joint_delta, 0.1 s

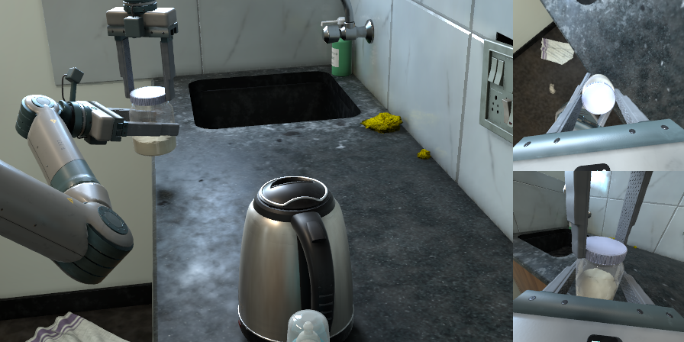R joints 41 20 -58 110 -26 -92 -111, 736 -143 118, 92 -29 -27, -30 -95 0, 87. L joints 97 -14 -96 37 -80 91 71, 720 -137 188, 1 0 -100, 35 -94 0, 77. Torso joints 694. Camera -210 -1127 616, 72 56 -41, 60 -80 -4

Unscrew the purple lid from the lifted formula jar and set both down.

R503474501474475464508490 L504500491498515500862490
